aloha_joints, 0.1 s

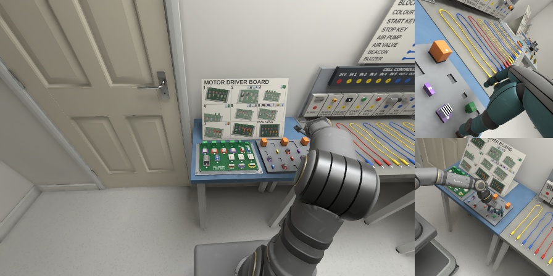R joints 26 15 -10 99 -37 41 67, 429 -332 60, 4 -5 -100, 20 -98 5, 50, tips 13 -4 104, 13 81 105, 5 36 62. Torso joints 371. Base. Camera 23 153 550, 74 -5 -67, -6 -100 0
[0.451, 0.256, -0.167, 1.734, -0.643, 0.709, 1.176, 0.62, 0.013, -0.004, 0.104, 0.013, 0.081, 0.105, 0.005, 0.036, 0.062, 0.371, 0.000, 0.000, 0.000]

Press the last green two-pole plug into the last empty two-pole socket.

[0.487, 0.236, -0.149, 1.756, -0.603, 0.651, 1.056, 0.41, 0.013, 0.009, 0.104, 0.013, 0.068, 0.105, 0.005, 0.036, 0.062, 0.371, 0.000, 0.000, 0.000]
